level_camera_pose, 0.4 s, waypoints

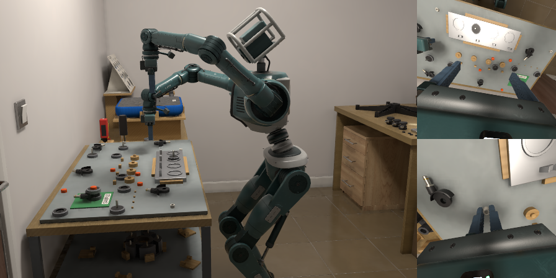R -293 496 2064, -1 100 1, 10 1 -99, 13. L -234 218 1769, 0 100 0, 10 0 -99, 110. Base. Camera 585, 0 24 97, 100 2 0
R427624766499600501510501401013 L441554692500600500510500401110 B500500500

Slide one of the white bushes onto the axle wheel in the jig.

R446617735500600500510500401000
